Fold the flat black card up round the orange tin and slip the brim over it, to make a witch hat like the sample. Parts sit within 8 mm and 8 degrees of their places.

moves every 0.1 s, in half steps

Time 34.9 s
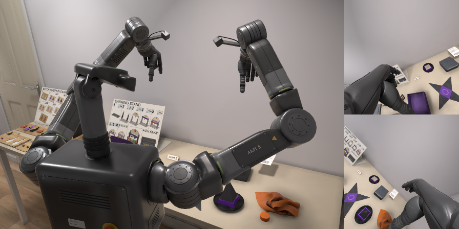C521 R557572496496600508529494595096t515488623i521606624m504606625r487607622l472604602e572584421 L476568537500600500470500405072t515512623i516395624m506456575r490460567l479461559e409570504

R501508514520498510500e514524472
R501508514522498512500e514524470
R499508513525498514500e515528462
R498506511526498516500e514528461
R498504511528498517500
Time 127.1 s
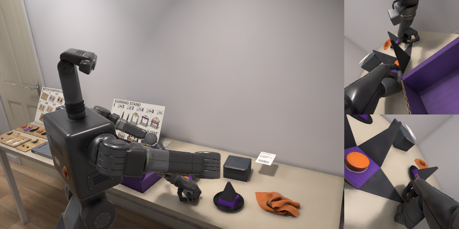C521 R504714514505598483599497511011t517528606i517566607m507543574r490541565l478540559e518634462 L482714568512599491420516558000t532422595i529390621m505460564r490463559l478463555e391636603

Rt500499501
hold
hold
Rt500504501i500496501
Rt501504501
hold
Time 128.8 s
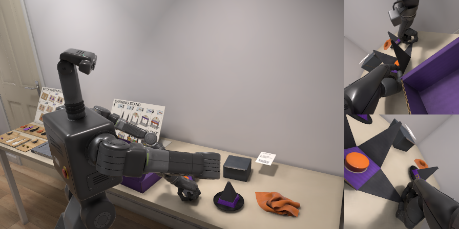C521 R504714514505598483599496511001t517535605i519559606m507543571r490541563l479540557e518634462 L482714568513599491420516558000t532422595i529390622m505460564r490463559l478463555e391636603

Rt501504499m500500497r500500497l501500498
R497502497m500500497l501501498 Li500504501
R497496497i501495499m500500497r500500497l500500498 Li499506501
R499486499m500500497l500500498 Li499505501
R499468504500500503500t501505498i501494498m500500497r500501497l500500498
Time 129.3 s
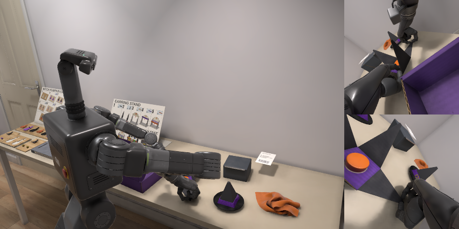C521 R503714514505598483599497511001t518535606i519558607m507543567r490540559l479540554e519634462 L482714568512599491420516558000t532422595i529390621m505460564r490463559l478463555e391636603

R499444513499500504500e510466504
R497430524500500506500t500506498m500501498l500501498e510460509
R495428536503500506500e506460517
R493436540513500506500t500503499i500497499r499501500
R492446544527498506500t501503498m500500501l500500501
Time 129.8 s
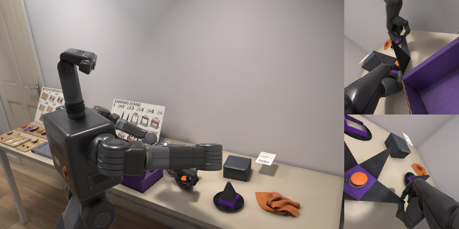C521 R503698521500599487599501511001t517535606i518558607m507544564r490542557l478541552e520626464 L482714569513599491420516558000t532422595i528392622m505460564r490463559l478463555e391636603

R494462543537498507500t500502499i500498499m500500501l500500501 Li501503501
R495474538541500505500t501500500i501500500m500499500r501499500l501500500
R495486536541500505500t500499500i500501500m500500499l500500499 Li502502501
R495494536543500504500i500501500
R495500536543500504500t500499500e503516473 L497506497502502504500
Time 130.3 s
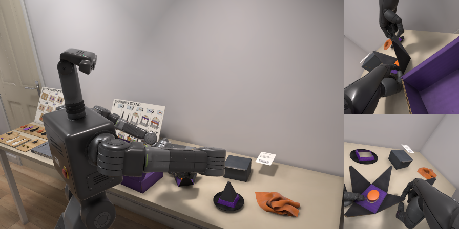C521 R501694532497598520599501512003t517534606i519559607m507544564r491541557l478541552e522627457 L482714569513599491420516558000t532422595i528391622m505460564r490463559l478463555e391636603

R496504534541500505500 Li502501501
R495508536541500505500
R496514540541500505500
R494524546540500504500 Li500502500
R494536551531500504500 Li500502500
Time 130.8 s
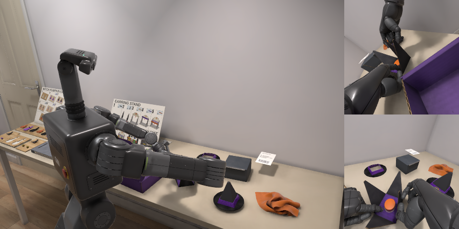C521 R500697544493586551599501512003t517533606i519559607m507544564r491541557l478541552e521635453 L482714569512599490420515558000t532422595i530389621m505460564r490463559l478463555e391636603

R492538550520500502500e481536524
R495532541e484522529 Li500504501
R494524527e488514525
R497516516e491510516 Li499505502
R498510509
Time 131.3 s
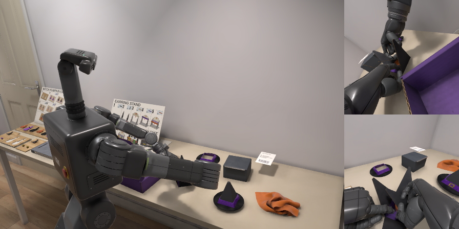C521 R499704552492582556599501512003t517533606i519559607m507544564r491541557l478541552e517641458 L482714569512599490420515558000t532422595i529389620m505460564r490463559l478463555e391636603

hold
Li499505502
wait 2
Li499505502
hold
Li499506503
hold
R500498500
Li500505502
Li500506502
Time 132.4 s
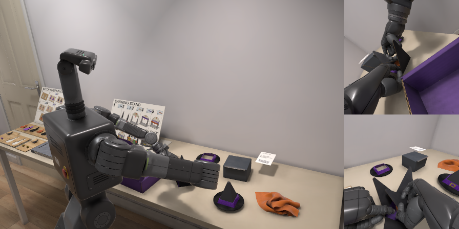C521 R499704552492582556599501512003t517533606i519559607m507544564r491541557l478541552e516641459 L482714568512599490420515558000t532422595i529390622m505460564r490463559l478463555e391636603

R499486489
R501466469 Li499505501
R506448449493500499500 L496506499
R508438434479500497500e528446472
R507444430466500496500e526438486
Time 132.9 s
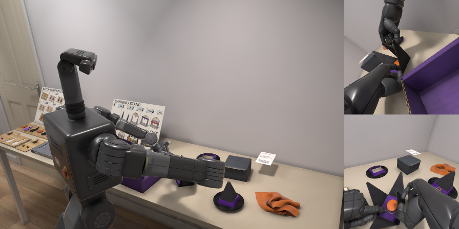C521 R500695542494587549599501512003t517533606i519559607m507544564r491541557l478541552e520636453 L482714568512599490420515558000t532422595i528390621m505460564r490463559l478463555e391636603

R507464430459500495500e521442495
R505486435460498496500i500501500m500499504r500499502l500500502
R507502436463500496500t501500500m500500506r500498503l500499503
R505508450474500498500m500500506r499499506l501498504
R503506473m499500506l501499505
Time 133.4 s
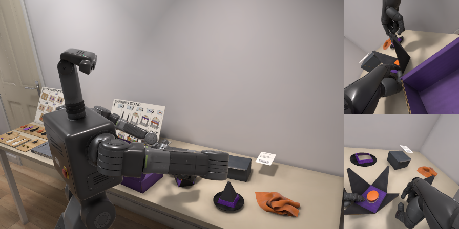C521 R502693527496597524599501512004t517533606i518560607m507544570r490539562l478539555e523627451 L482714568512599490420515558000t532422595i529390621m505460564r490463559l478463555e391636603

hold
R499500499499500499500r500500502l500500503 Li500506502
Rm500500502r500500502
hold
R500498497r500501501l500500501 L497504500
R500498492 L500496497
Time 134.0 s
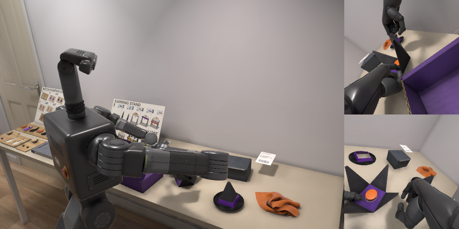C521 R502694527496597523599501512003t518533606i519560607m506543574r490540565l478539559e523627451 L482714568512599490420515558000t532422595i529390621m505460564r490463559l478463555e391636603

R501498484 L503486497i500506503
L500466506
L497446516e492462515
L489430527i500497499
L479428535i500495498
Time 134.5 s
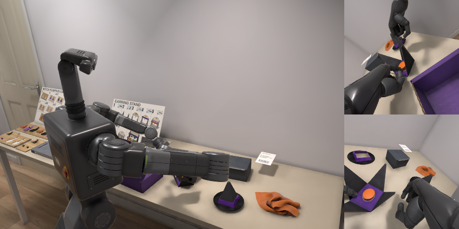C521 R502694525496597523599501512003t518533606i519560607m506543574r490540566l478539560e523627450 L482705571511599491420514559000t532422595i529395624m505460564r490463559l478463555e390630605

L468448538
L463474534
L471494523i500499499
hold
hold
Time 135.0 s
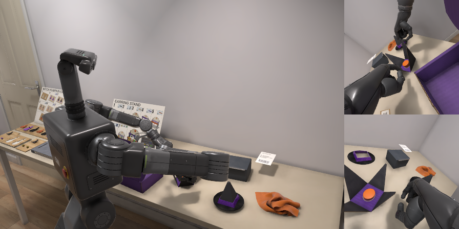C521 R502694525496597523599501512003t518533606i519560607m506543574r490540566l478539560e523627450 L476698578511599491420514559000t532422595i529391621m505460564r490463559l478463555e381627607

hold
hold
hold
Lt500502502m500500501
Lt499516516i498501501m500502512
Lt494543529i496502502m500490540r500500502
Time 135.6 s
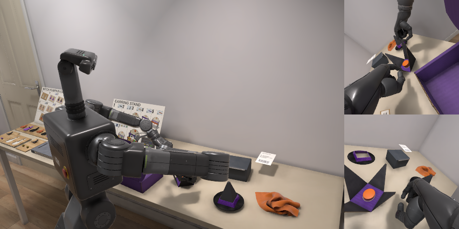C521 R502694525496597523599501512003t518533606i519560607m506543574r490540566l478539560e523627450 L476698578511599491420514559000t532425599i529390621m505460567r490463559l478463555e381627607

R500498497 Lt489569528i495504503m500459557r500498505l501500501
Lt486572513m501436546r500499504l501500502
Lt488552500m501443521r500499503l501499504
Lt492527496r500500502
Lm500489500
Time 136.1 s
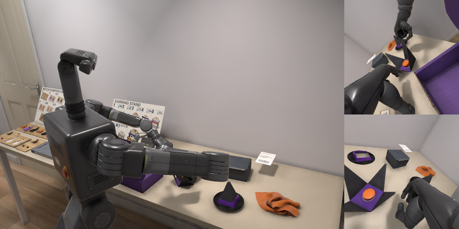C521 R502694525496597523599501512003t518533606i519560607m506543574r490540566l478539560e523627449 L476698578511599491420514559096t516509624i524394624m506397625r490461564l479462558e381627607

Lr500499501
Rt500500501i499501502 Lm500499500r500499501l500499501
Rt501494508i498508510
Rt500480516i497524517 Lr500499501
Rt500465517i497537514
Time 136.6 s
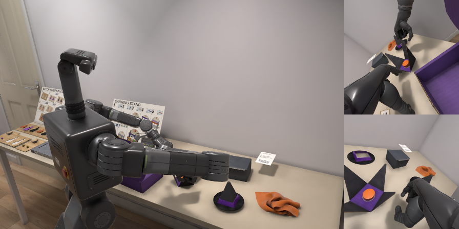C521 R502694525496597523599501512024t518521619i516577622m506543574r490540566l478539560e523627449 L476698578511599491420514559096t515512623i524394624m506394625r490460565l479461560e381627607

Rt499466510i499534506
Rt498475501i500519500
Rt498487497i501508498
Rt498494498
hold
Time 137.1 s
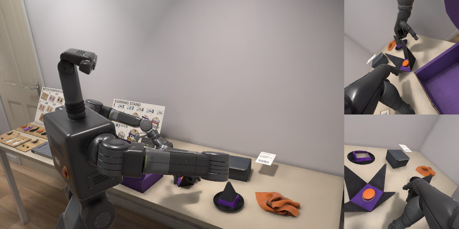C521 R502694525496597523599501512069t516489623i515602625m506543574r490540566l478539560e523627449 L476698578511599491420514559096t515512623i524394624m506394625r490460566l479461560e381627607

hold
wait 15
L500496500499488501500t500495501i500504501m500505500
L503494506499476504500
L509492517497468506500t500496501i500505501m500505500e506472505
L520488529498464509500t500495500i500505500m500505500e517470505
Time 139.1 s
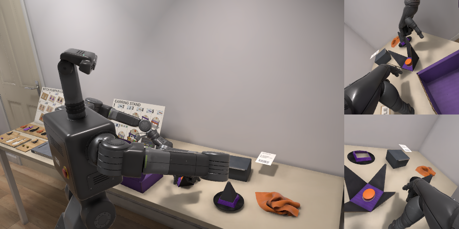C521 R502694525496597523599501512069t515488623i516601625m506543574r490540566l478539560e523627449 L477698580510599491413513548094t515507624i524399625m506399625r490460566l479461560e381624608

L535482542495462512500t500493501i500503500m500503500e527472503
L548478552494462513500t500480502i500508501m500509500r500500498l500500498e538480500
L562476556494462513500t500496500i500502500m500502500r499500500l501500500e552482496
L572474557493462510500t500504499i500500499r500500501e563484493
L579476553493462510500i500497499l500500501e570486488
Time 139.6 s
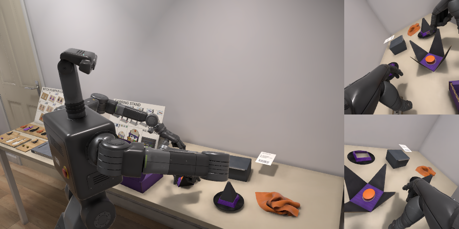C521 R502694525496597523599501512069t515488623i516601625m506543574r490540566l478539560e523627450 L489694592503599488402505518077t515497625i523405626m506405625r490460565l479461559e392619607

L580476546493462507500e571488484
L580480534495462506500e573488480
L575484528494460503500e571488478
L569490519494460503500e565488476
L563492514496460502500
